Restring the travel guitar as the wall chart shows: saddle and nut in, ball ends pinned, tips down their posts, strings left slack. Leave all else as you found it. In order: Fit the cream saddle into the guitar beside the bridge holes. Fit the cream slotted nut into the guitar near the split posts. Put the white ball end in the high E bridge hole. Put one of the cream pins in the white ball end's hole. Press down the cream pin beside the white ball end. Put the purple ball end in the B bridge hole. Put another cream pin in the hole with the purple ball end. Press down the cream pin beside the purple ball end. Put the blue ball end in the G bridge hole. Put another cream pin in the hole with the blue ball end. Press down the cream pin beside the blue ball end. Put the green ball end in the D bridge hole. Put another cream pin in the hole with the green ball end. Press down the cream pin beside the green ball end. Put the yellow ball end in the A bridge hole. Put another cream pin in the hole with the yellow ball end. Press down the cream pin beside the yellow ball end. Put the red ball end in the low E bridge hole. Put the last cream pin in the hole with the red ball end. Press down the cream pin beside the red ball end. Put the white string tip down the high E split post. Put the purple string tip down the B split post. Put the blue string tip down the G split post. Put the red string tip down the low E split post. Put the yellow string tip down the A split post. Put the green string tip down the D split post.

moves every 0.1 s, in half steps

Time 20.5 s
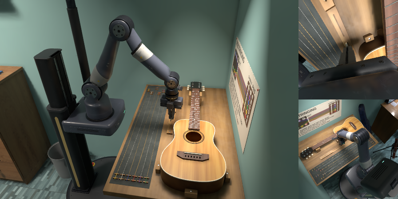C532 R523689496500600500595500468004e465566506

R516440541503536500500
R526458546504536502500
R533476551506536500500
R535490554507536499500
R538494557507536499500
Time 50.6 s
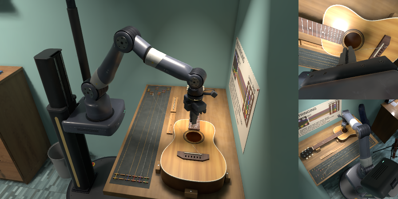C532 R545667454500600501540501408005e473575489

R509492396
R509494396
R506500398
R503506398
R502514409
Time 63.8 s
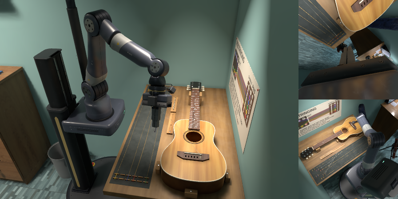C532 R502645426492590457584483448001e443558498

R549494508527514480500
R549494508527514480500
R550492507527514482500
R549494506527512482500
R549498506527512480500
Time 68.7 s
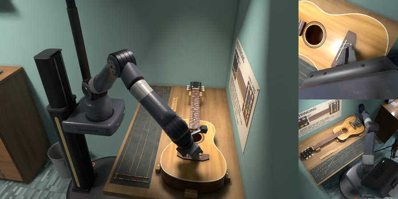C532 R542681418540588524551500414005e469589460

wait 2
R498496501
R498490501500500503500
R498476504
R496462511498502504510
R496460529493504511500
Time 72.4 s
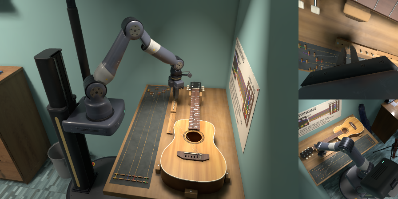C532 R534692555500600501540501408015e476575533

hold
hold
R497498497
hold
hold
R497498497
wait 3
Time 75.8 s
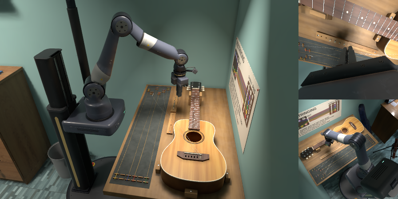C532 R536671523500600501540501408006e465566518

R508492391
R508492391
R508492394
R508492391499500498500
R509492393
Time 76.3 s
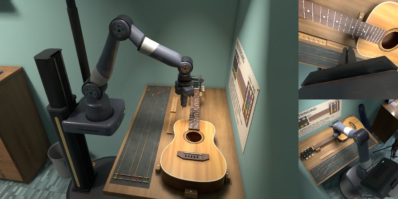C532 R539669493500600501540501408006e466567506

R508492391
R508492391
R508492391
R508492394
R509492393
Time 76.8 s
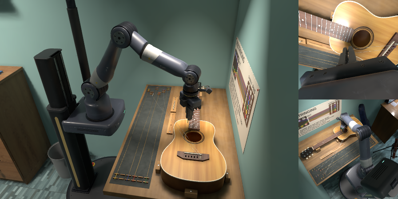C532 R541668466500600501540501408006e470571494

R508492391
R508492394
R508494394
R506498395
R503504395
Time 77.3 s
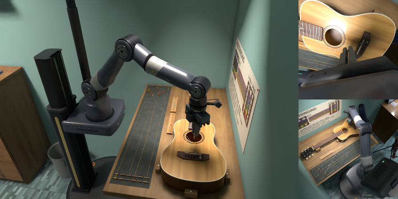C532 R544666433500600501540501408006e475581479

R503512401
R501520418
R500526445
R499530474
R498524491
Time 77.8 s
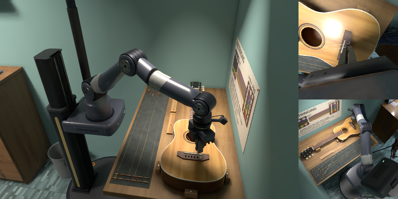C532 R544672418500600501540501408006e479592468

R499518498
hold
hold
hold
hold
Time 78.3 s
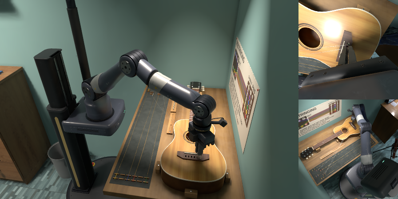C532 R544675417500600501540501408006e480593467

hold
hold
R498498504
hold
hold
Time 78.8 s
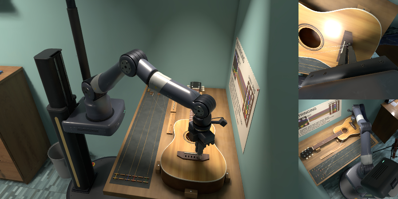C532 R544675418500600501540500408006e480593468

hold
hold
R498500501
R497504503
R497506503
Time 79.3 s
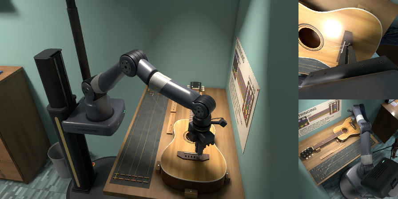C532 R544676418500600501540501408006e480593468

R498506501501500502500
R498508501
R498510501
R498510501
R498510501
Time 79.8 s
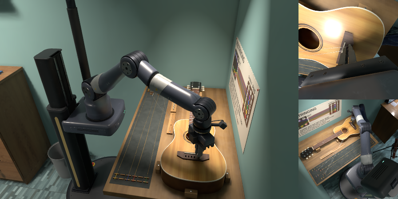C532 R544678418499600501540501408006e481594467

R498510501
R498510501
hold
R498508501
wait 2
R500500500
hold
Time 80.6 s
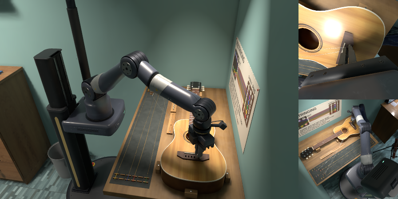C532 R544679418499600501540501408006e481595467

hold
hold
hold
R498498501
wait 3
R498498501500500500510
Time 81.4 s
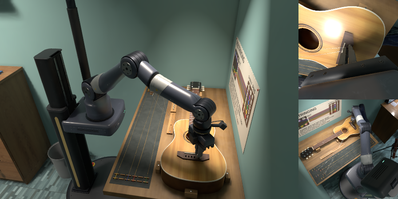C532 R544679418499600501540501408006e481595467

R498498501500500500504
hold
hold
hold
R497496500
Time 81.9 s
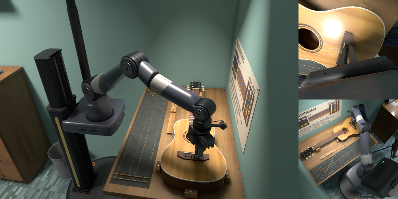C532 R544679418499600501540502408009e481595467

R496490501499496498500
R494484500499486498500
R493484498500472500500
R492490496500456500500
R490494498499446498500
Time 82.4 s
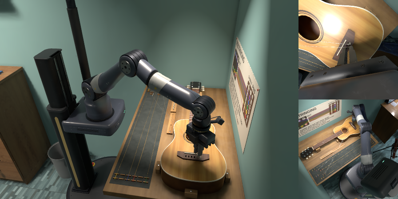C532 R543676417499600501562501422009e480593467

R489496499500442497500
R489498496502442499500
R489500496500442500500
R489500496499446498500
R490502498499458498500
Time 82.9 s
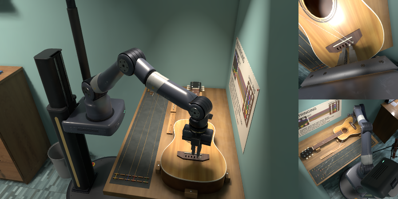C532 R541676416500600501593500464009e478591467

R494506500500474500500
R497510500
R498512501500498500500
R498514501
R498518501
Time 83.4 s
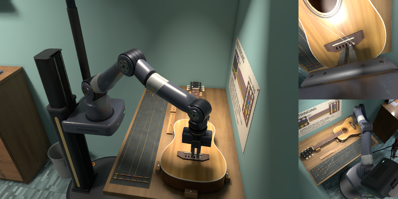C532 R540679416500600501596500472009e478592467

R498518501
R497522503
R497524503
R498518501
hold
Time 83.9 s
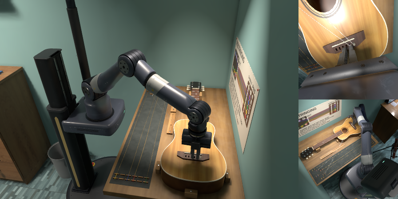C532 R540681416501600501596500472009e478593466

hold
R498506501
R497496503
R491480502498500501500
R483462504493498501504
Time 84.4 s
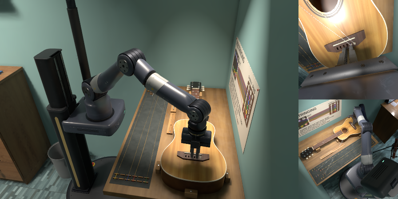C532 R539678416500600500596500472009e478592467

R464460507484496503500
R445466512477494507500
R432472513470492507500
R427478512467492507500
R425488511465494508500
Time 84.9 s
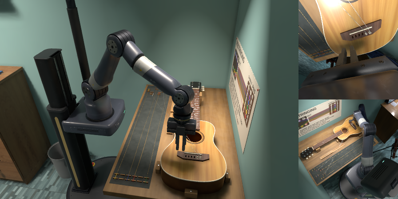C532 R523670419495597474598499479014e467575478

R424500506465496508500
R428514501465498508500
R428522498464500510500
R428524498465500508500
R425524498464500507500
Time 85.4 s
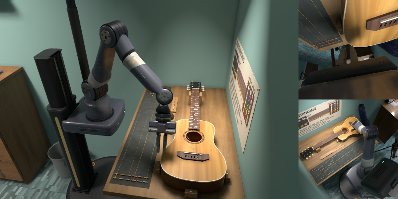C532 R503675419489582444598500480014e460568486

R428522498464500507500
R429522500464500507500
R428522498464500507500
R428522498464500507500
R432522497465502508500
